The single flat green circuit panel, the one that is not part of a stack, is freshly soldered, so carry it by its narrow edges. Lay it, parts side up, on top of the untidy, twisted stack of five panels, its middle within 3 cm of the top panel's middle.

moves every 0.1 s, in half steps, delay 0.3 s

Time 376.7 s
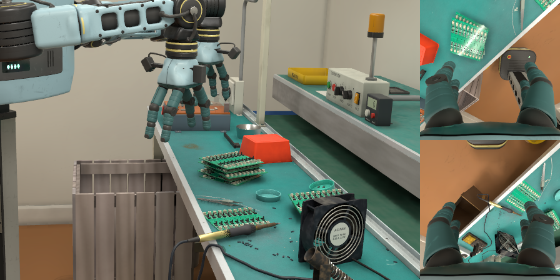C514 R485572563500600500556500583112t519434631i519566631m481566631r481434631e416527532 L496573655500600500444500417112t519566631i519434631m481434631r481566631e465536722

R496498500 L498498500
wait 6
R498500500
hold
Lt500499500i500501500m500501500r500499500
L501498488t500488500i500512500m500512500r500488500
L511498471
L513500467t500489500i500511500m500511500r500489500
L509500475t500489500i500511500m500511500r500489500
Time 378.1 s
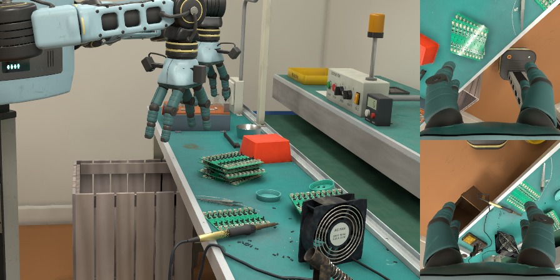C514 R485572563500600500556500583112t519434631i519566631m481566631r481434631e416527532 L496573655500600500444500417112t519566631i519434631m481434631r481566631e465536722

Lt500489498i500511500m500511500r500489500
Lt500489494i500511496m500511496r500489496
Lt500493493i500510490m500510490r500490490
Lt500495493i500505494m500505494r500495494
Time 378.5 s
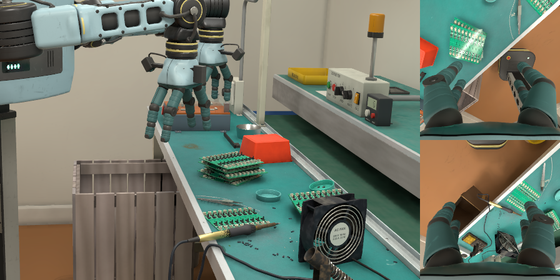C514 R486572563500600500556500583112t519434631i519566631m481566631r481434631e416527532 L499573651499600500444500417089t519552631i519447631m481447631r481553631e469532720

L498498500t500496500i500506500m500506500r500494500
Lt500489497i500517498m500517498r500483498
L496496500t500497500i500506499m500506499r500494499
Lt500493497i500512496m500512496r500488496
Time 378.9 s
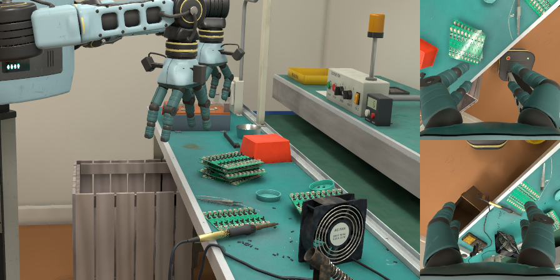C514 R485572563500600500556500583112t519434631i519566631m481566631r481434631e416527532 L499573650500600500444500417064t519539624i519460625m481460625r481540625e469532719

Lt500492498i500514495m500514495r500486495
Lt500493498i500512496m500512496r500488496
Lt500509500i500488499m500488499r500513499
Lt500512500i500482500m500482500r500518500
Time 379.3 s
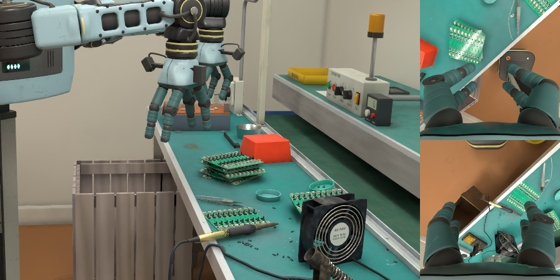C514 R485572563500600500556500583112t519434631i519566631m481566631r481434631e416527532 L498573650500600500444500417045t519532623i519471624m481471624r481529624e469532719

hold
hold
L498498502500498500500
L502498504500496500500
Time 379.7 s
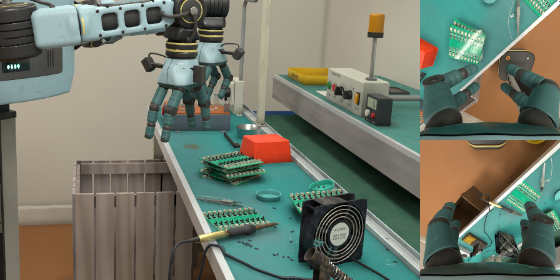C514 R485572563500600500556500583112t519434631i519566631m481566631r481434631e416527532 L498573650500600500444500417054t519537622i519466622m481466622r481534622e469532719

L505500509498490500500
L511502513498486502500
L514504517496480504500
L518508520494474503500e491520507
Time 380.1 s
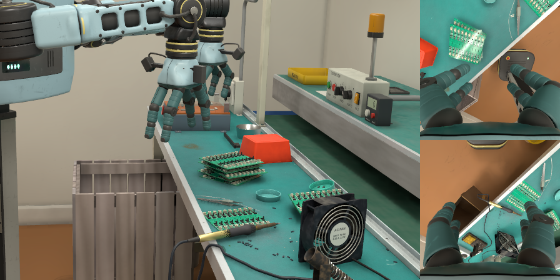C514 R485572563500600500556500583112t519434631i519566631m481566631r481434631e416527532 L499573651500600500445500417062t519539622i519461622m481461622r481539622e469532720

L518512518493470505500
L521516516491468507500
Re504500502 L519518510491468509500e496542498
L520524502489468511500e501552494
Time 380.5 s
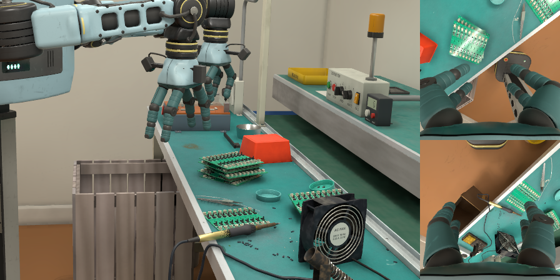C514 R485572563500600500556500583112t519434631i519566631m481566631r481434631e416527532 L502574653498600497455496411062t519539622i519461622m481461622r481539622e467535721

L519528490489470513500e510564483
L517534474488472515500e519564474
L514532461488476515500e523556466
L511528449490480515500e530550459
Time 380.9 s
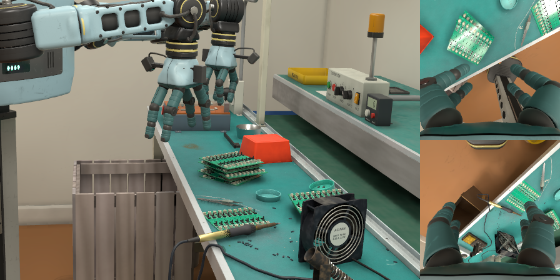C514 R485572563500600500556500583112t519434631i519566631m481566631r481434631e416527532 L505577656493599490473489404062t519539622i519461622m481461622r481539622e466542721

L510522437493486513500e539542448
L509518427497490510500e544532442
L508510420499494508500e549522434
L508504416504498504500e549510434
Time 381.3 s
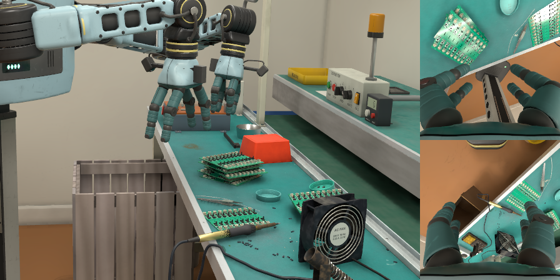C514 R485572563500600500556500583112t519434631i519566631m481566631r481434631e416527532 L508583649485597483488481403062t519539622i519461622m481461622r481539622e471551715

L508496418506500501500e551496431
L507490424511500495500e546484436
L507484430513500491500e544474436
R496498500 L510480441513500489500e540466440
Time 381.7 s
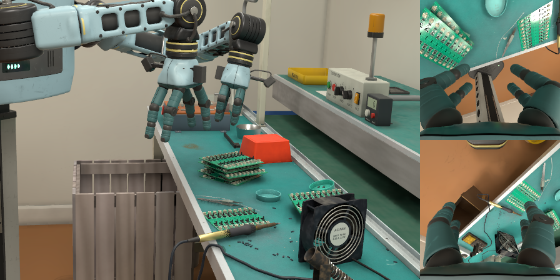C514 R485572563500600500556500583112t519434631i519566631m481566631r481434631e416527532 L510585636481597483492482402062t519539622i519461622m481461622r481539622e479553704

L511478449513500487500e533464447
L512476461513500487500e526464456
L511478469513498487500e522464462
L510480477511498487500e517468468
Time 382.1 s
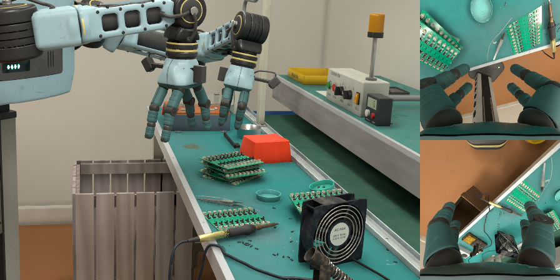C514 R485572563500600500556500583112t519434631i519566631m481566631r481434631e416527532 L512583624485598491491490401062t519539622i519461622m481461622r481539622e486548693

L508482485509498489500e512474475
L505486490e508482485
L500492496502500496500
L498496498
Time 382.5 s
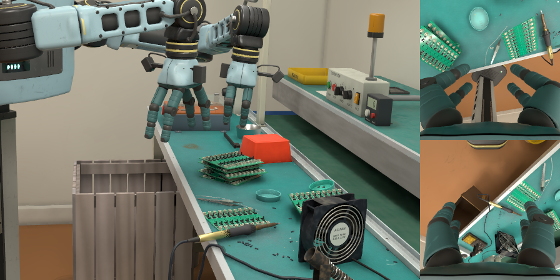C514 R485572563500600500556500583112t519434631i519566631m481566631r481434631e416527532 L515580619492600499492498400062t519539622i519461622m481461622r481539622e490543688

hold
hold
hold
hold
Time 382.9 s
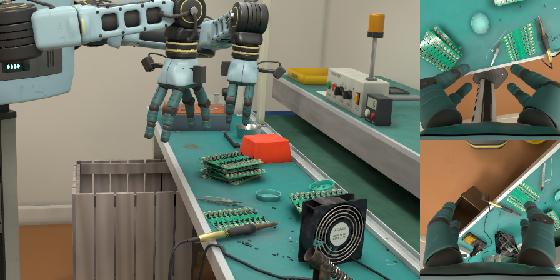C514 R485572563500600500556500583112t519434631i519566631m481566631r481434631e416527532 L515578619494600500492500400062t519539622i519461622m481461622r481539622e490542687

hold
L496500500
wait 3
Lm500506504r500494504
hold
Lm500503504r500495504
Lm500498503r500500503
Lm500495503r500503503
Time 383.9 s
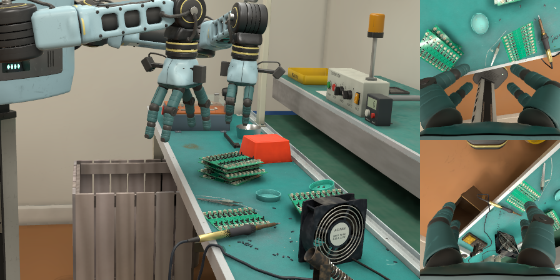C514 R485572563500600500556500583112t519434631i519566631m481566631r481434631e416527532 L515579619494600500492500400062t519539622i519461622m481464624r481536624e490542687

Lm500495502r500504502
Lm500494502r500505502
Lm500494502r500505502
Lm500494502r500505502
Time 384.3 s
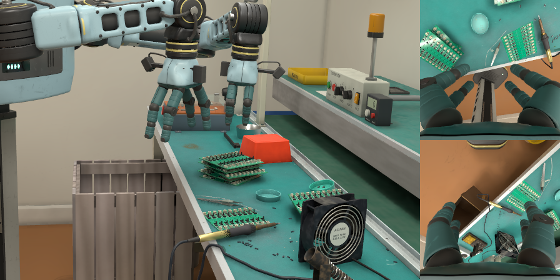C514 R485572563500600500556500583112t519434631i519566631m481566631r481434631e416527532 L515579619494600500492500400062t519539622i519461622m481461628r481537628e490542687

Lm500494501r500505502
Lm500494501r500506502
Lm500494501r500506501
Lm500494501r500506501
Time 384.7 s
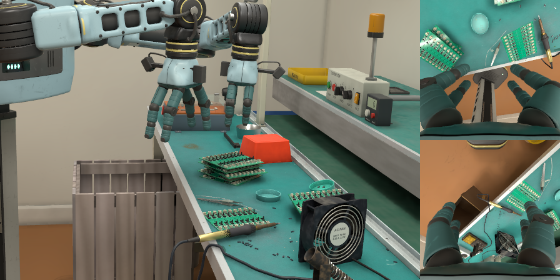C514 R485572563500600500556500583112t519434631i519566631m481566631r481434631e416527532 L515579619494600500492500400062t519539622i519461622m481455630r481542630e490542687

Lm500494501r500507501
L506500480500494500500m500494500
L523506448500482502500m500493500r500506500
L540520416502470502500m500493500r500507500
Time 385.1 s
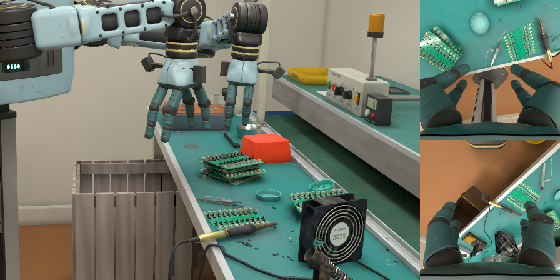C514 R485572563500600500556500583112t519434631i519566631m481566631r481434631e416527532 L515579619494600500492500400062t519539622i519461622m481448631r481550631e490542687

L548542400502462504500m500494500r500507500
L546566402500458502500m500494499r500506499
L538592417498458502500m500493499r500507499
L528606440498458500500m500493498r500507499
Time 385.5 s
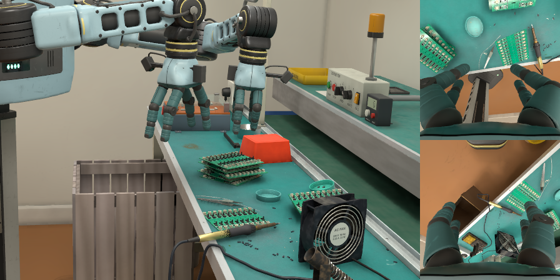C514 R485572563500600500556500583112t519434631i519566631m481566631r481434631e416527532 L521582608491600500505501400062t519539622i519461622m481440631r481557631e492543675

L520612460498460500500m500494498
L510606477498468500500m500494498r500506499
L505594486498478500500r500506498
L501570494498488498500m500496499r500505498
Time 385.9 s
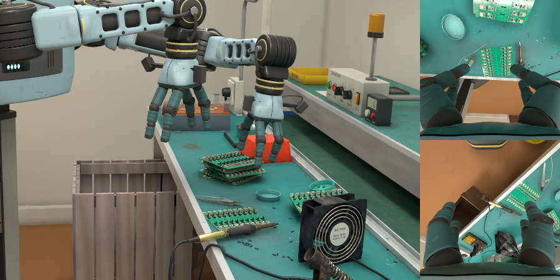C514 R485572563500600500556500583112t519434631i519566631m481566631r481434631e416527532 L527598596489599498529501404062t519539622i519461622m481433629r481565630e492548662

L498542498m500496499r500504499
L498516500m500496499
Lr500501500
hold
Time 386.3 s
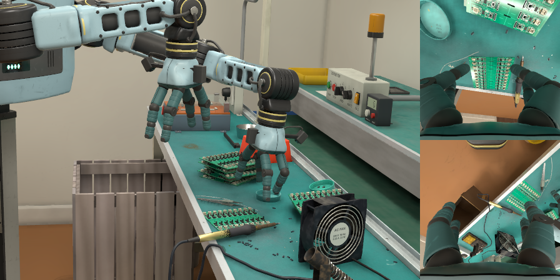C514 R485572563500600500556500583112t519434631i519566631m481566631r481434631e416527532 L528611594489599496538501408062t519539622i519461622m481427628r481571629e490553660

hold
L494516503
L491534505500502500500
L491548507
L494550503
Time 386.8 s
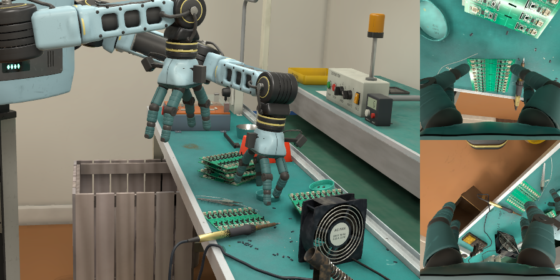C514 R485572563500600500556500583112t519434631i519566631m481566631r481434631e416527532 L528612594490599496538500408062t519539622i519461622m481424627r481572629e490553660

L494546503500502500500
L496538500
L498528498
L501518494
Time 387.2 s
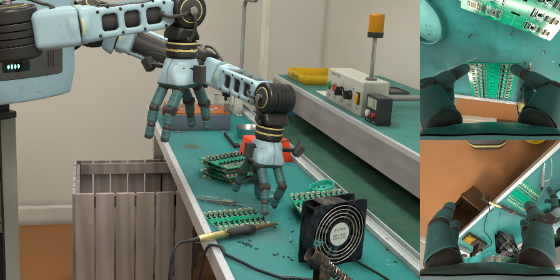C514 R485572563500600500556500583112t519434631i519566631m481566631r481434631e416527532 L527620595489599496537500407062t519539622i519461622m481424627r481571629e489556660

L501510490
L501506488
L501504490m500501500
L499506494m500502501
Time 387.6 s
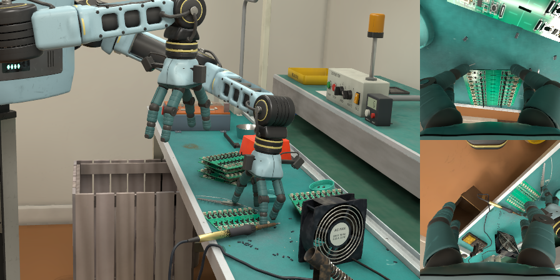C514 R485572563500600500556500583112t519434631i519566631m481566631r481434631e416527532 L527624595489599496537500407062t519539622i519461622m481424627r481571629e488558659

Lm500503501r500501499
Lm500504502r500502499
L498504500m500505503
Lm500506503r500503499
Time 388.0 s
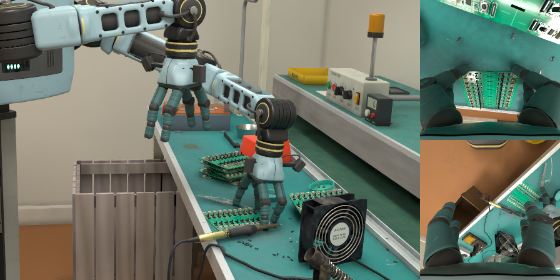C514 R485572563500600500556500583112t519434631i519566631m481566631r481434631e416527532 L528625593489599496537500407061t519539622i519461622m481424626r481571629e488558656

Lm500507503
Lm500507504
Lm500507504r500500501
hold
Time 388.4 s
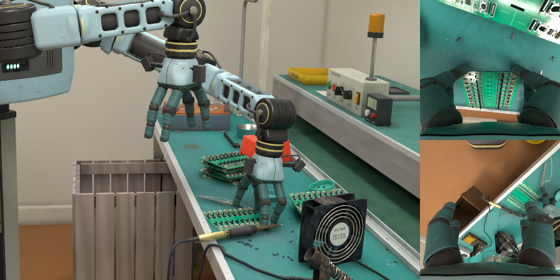C514 R485572563500600500556500583112t519434631i519566631m481566631r481434631e416527532 L528625593489599496537500407061t519539621i519461622m481424626r481573628e488558656

L496504500
L492504497m500500499r500499500
L488504497r500505496
L486504495r500507495
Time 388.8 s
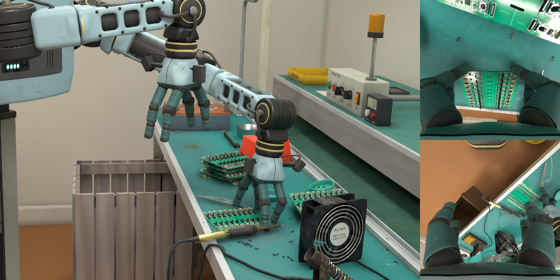C514 R485572563500600500556500583112t519434631i519566631m481566631r481434631e416527532 L528625593489599496537501407062t519539621i519461622m481425627r481574629e488558656

L486502497r500507495
L488502497m500501501r500499499
Lm500502502r500494502
Lm500501501r500493504
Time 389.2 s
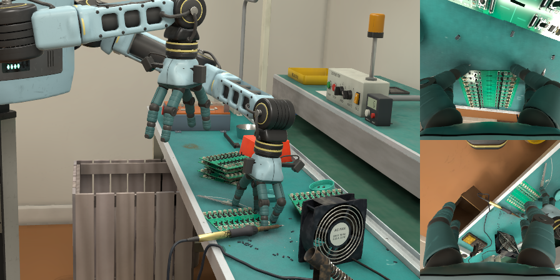C514 R485572563500600500556500583112t519434631i519566631m481566631r481434631e416527532 L527625593490599496537500407062t519539621i519461622m481424626r481578626e488558656

Lm500502502
Lm500503502
Lm500504503r500498502
Lm500505503r500497502
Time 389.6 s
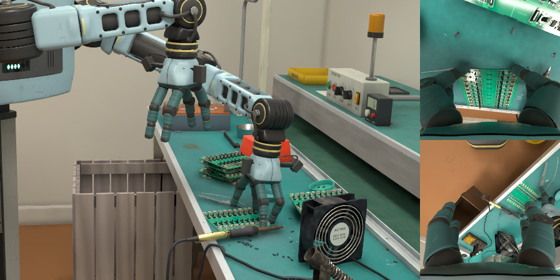C514 R485572563500600500556500583112t519434631i519566631m481566631r481434631e416527532 L526625592490599496537500407062t519539621i519461622m481424626r481574627e488558657

L492500499m500506503r500495503
L490496497501500492500r500494503
L488494497506498482500m500505502r500494503
L488492497509498473500i500499500m500502500r500494502
L488490497511498469500
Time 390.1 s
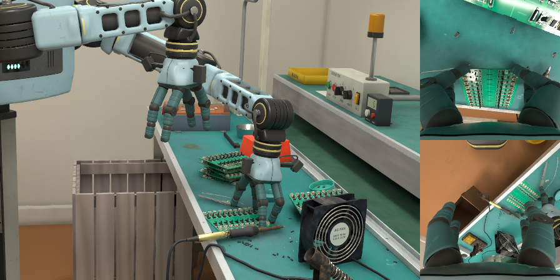C514 R486572563500600500556500583112t519434631i519566631m481566631r481434631e416527532 L526625592490599497536500407062t519539622i519461622m481425628r481572629e488558657

L488490497511500467500m500497498r500503498
L488490497513500467500m500495498r500507496
L490490497511498475500m500494497
Lr500503499
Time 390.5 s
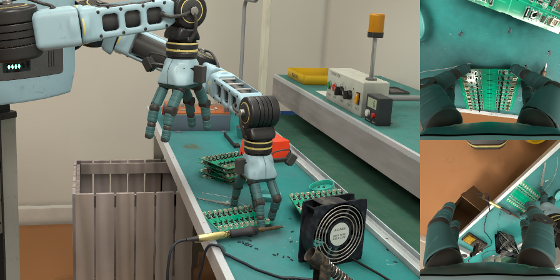C514 R486572563500600500556500583112t519434631i519566631m481566631r481434631e416527532 L526624592504600501536500407061t519539622i519461622m481427628r481568630e489557659

L492496499m500499500r500499501
Lm500502501
Lm500503502r500498501
hold
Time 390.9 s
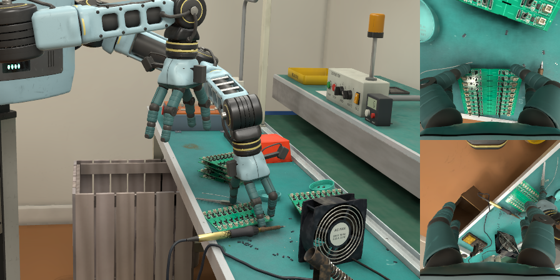C514 R486572563500600500556500583112t519434631i519566631m481566631r481434631e416527532 L526623592518598507536500407062t519539622i519461622m481421625r481574628e489557659

Lm500507503r500492502
Lr500494502
Lm500507502r500494501
Lm500507502r500494501
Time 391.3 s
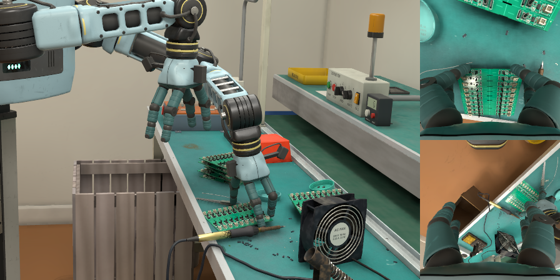C514 R486572563500600500556500583112t519434631i519566631m481566631r481434631e416527532 L526623592518598507536500407062t519539622i519461622m481424627r481571629e489557659

Lm500507502r500494501
Lm500508502r500493501
Lm500508502r500491502
Lm500508501r500489502
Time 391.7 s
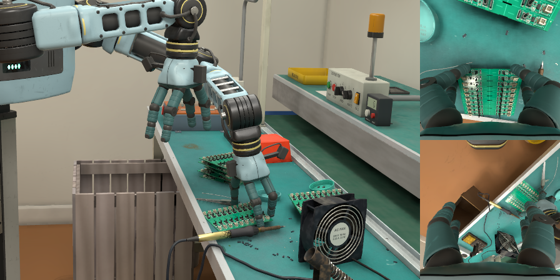C514 R486572563500600500556500583112t519434631i519566631m481566631r481434631e416527532 L526623592518598507536500407062t519539622i519461622m481433630r481565630e489557659

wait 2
L496498500
L500498502
hold
Lm500508502
Lr500491502
hold
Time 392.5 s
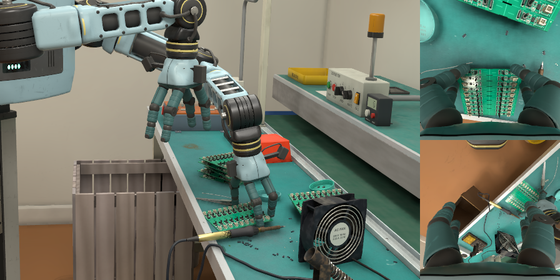C514 R485572563500600500556500583112t519434631i519566631m481566631r481434631e416527532 L526623592517598507537500407062t519539622i519461622m481435629r481563630e489557659

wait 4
L498496500
hold
hold
L498498502m500514503r500488502
hold
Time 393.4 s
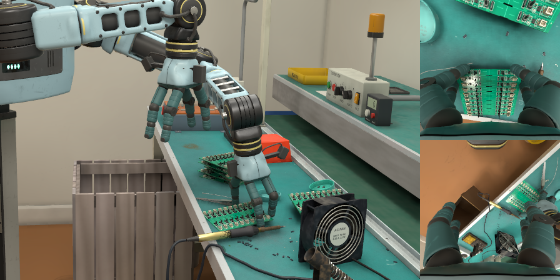C514 R485572563500600500556500583112t519434631i519566631m481566631r481434631e416527532 L526623592517598507537500407062t519539622i519461622m481434629r481563630e489557659

Lm500514503
L498498500r500487502
hold
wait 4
L502498502
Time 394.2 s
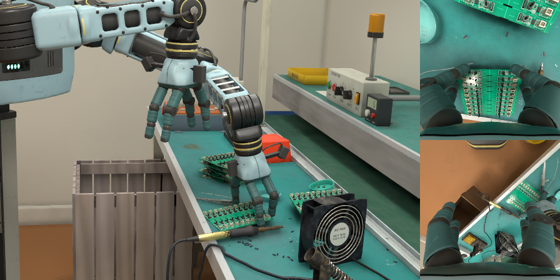C514 R485572563500600500556500583112t519434631i519566631m481566631r481434631e416527532 L526623592517598507537500407062t519539622i519461622m481435629r481563629e489557659

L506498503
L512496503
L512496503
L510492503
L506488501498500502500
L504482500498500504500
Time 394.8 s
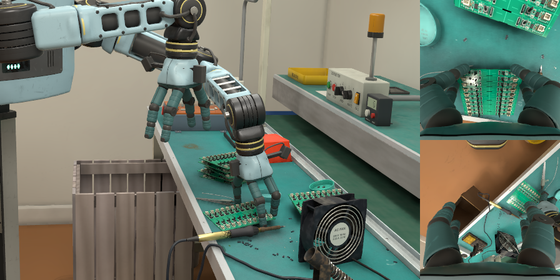C514 R485572563500600500556500583112t519434631i519566631m481566631r481434631e416527532 L528623593517598507537500407062t519539622i519461622m481435629r481563629e489556659

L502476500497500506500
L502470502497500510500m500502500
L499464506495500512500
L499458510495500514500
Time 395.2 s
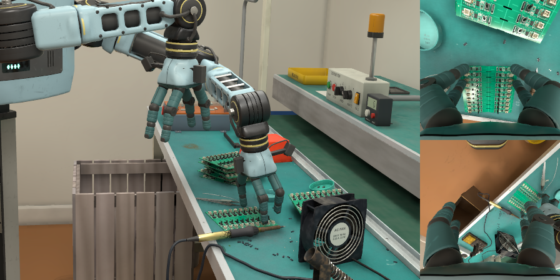C514 R485572563500600500556500583112t519434631i519566631m481566631r481434631e416527532 L529620593515599506537500407062t519539622i519461622m481448631r481551631e489555659

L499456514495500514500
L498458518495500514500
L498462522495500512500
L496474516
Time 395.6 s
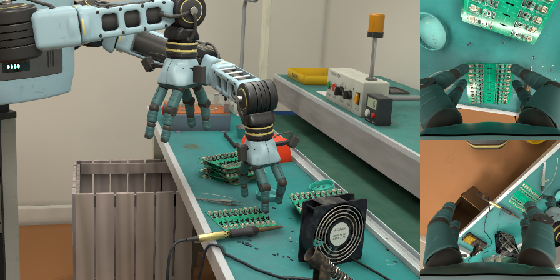C514 R485572563500600500556500583112t519434631i519566631m481566631r481434631e416527532 L529615594509599503537500407062t519539622i519461622m481449631r481550631e490554661

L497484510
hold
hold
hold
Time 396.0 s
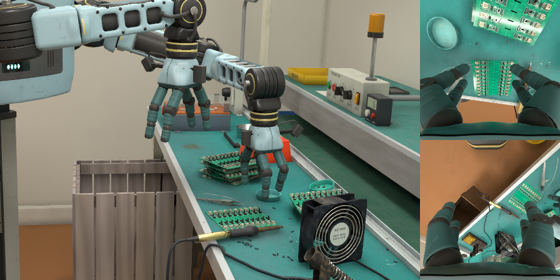C514 R485572563500600500556500583112t519434631i519566631m481566631r481434631e416527532 L529609597504600501537499407062t519539622i519461622m481449631r481550631e491552664

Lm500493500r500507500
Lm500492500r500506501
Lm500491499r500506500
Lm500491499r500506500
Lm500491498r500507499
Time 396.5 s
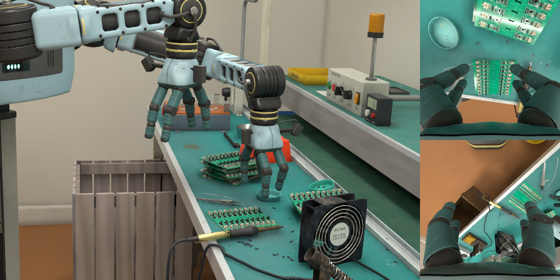C514 R485572563500600500556500583112t519434631i519566631m481566631r481434631e416527532 L529609597503600501537499407062t519539622i519461622m481445632r481554631e491552665

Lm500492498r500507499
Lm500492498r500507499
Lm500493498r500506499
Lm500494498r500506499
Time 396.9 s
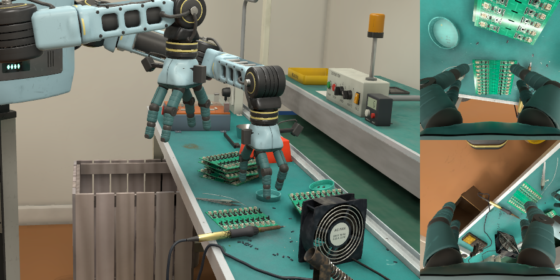C514 R485572563500600500556500583112t519434631i519566631m481566631r481434631e416527532 L529609597503600501537500407062t519539622i519461622m481435630r481561631e491552664

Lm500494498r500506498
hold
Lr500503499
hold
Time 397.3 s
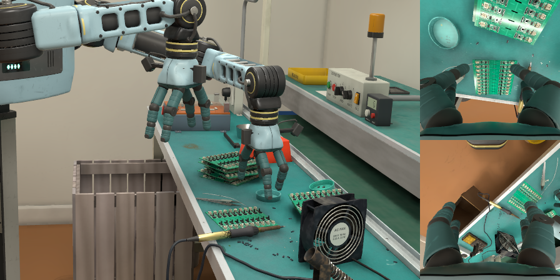C514 R485572563500600500556500583112t519434631i519566631m481566631r481434631e416527532 L529609597503600501537500407062t519539622i519461622m481428628r481569630e491552664

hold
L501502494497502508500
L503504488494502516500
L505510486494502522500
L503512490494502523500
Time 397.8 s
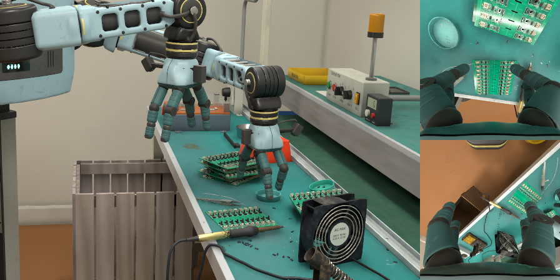C514 R485572563500600500556500583112t519434631i519566631m481566631r481434631e416527532 L529609597503600501537500407062t519539622i519461622m481424627r481572629e491552664

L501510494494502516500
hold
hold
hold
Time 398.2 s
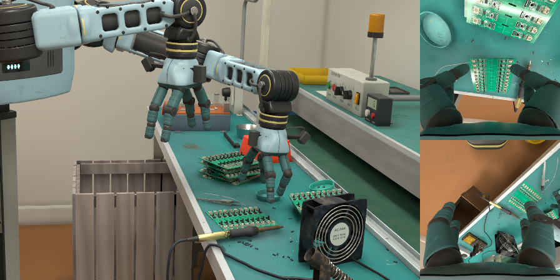C514 R486572563500600500556500583112t519434631i519566631m481566631r481434631e416527532 L530611595490599497536501407062t519539622i519461622m481424627r481572629e490552659

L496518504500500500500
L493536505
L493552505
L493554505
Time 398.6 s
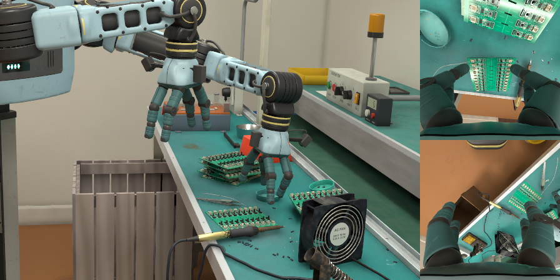C514 R485572563500600500556500583112t519434631i519566631m481566631r481434631e416527532 L530612595489599496535500406062t519539622i519461622m481424627r481572629e490552659

L496548504
L496538502
L498526496
L499518492
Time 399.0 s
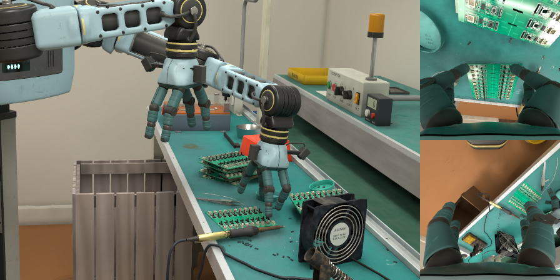C514 R485572563500600500556500583112t519434631i519566631m481566631r481434631e416527532 L530621596489599497535501406062t519539622i519461622m481425627r481572629e489556658

L501512490
L501508488
L501504490
L499506494
